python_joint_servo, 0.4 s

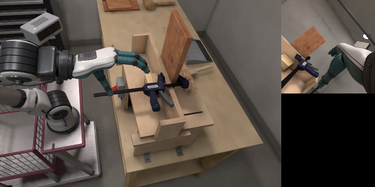R joints -18 -41 -36 100 3 40 -42, 561 -342 1477, 64 -20 -74, 77 18 62, 96, tips 15 -12 123, 21 106 124, 4 106 125, -13 107 122. Camera 494 -656 1866, 20 55 -81, 97 -22 9
arm.servo_j([-0.312, -0.712, -0.621, 1.738, 0.049, 0.698, -0.724])
arm.gripper.move(0.096)
arm.move_thumb(0.015, -0.012, 0.123)
arm.move_index(0.021, 0.106, 0.124)
arm.move_middle(0.004, 0.106, 0.125)
arm.move_ring(-0.013, 0.107, 0.122)

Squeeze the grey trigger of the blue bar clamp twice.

arm.servo_j([-0.408, -0.814, -0.677, 1.876, 0.054, 0.492, -0.807])
